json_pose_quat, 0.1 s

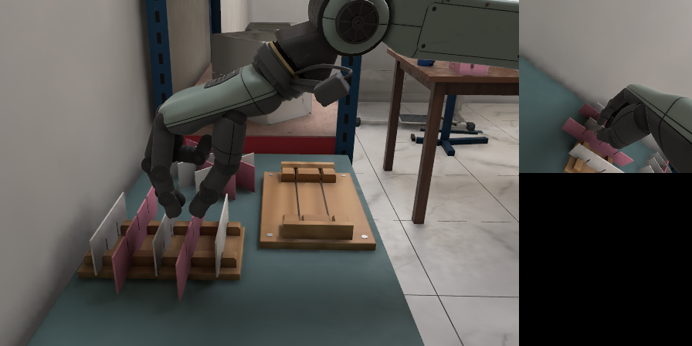R 695 107 913, 21 1 -98, 98 6 21, 6, tips 19 44 149, 31 69 150, 8 69 150, -13 49 79. Base. Camera 573 565 1147, 8 -92 -39, -100 -9 0
{"arm": {"position": [0.695, 0.107, 0.913], "rotation": [0.071, 0.683, 0.723, 0.075], "gripper": 0.006, "thumb": [0.019, 0.044, 0.149], "index": [0.031, 0.069, 0.150], "middle": [0.008, 0.069, 0.150], "ring": [-0.013, 0.049, 0.079]}, "base": [0.000, 0.000, 0.000]}

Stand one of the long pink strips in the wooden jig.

{"arm": {"position": [0.695, 0.106, 0.897], "rotation": [0.072, 0.681, 0.724, 0.079], "ring": [-0.013, 0.049, 0.080]}}
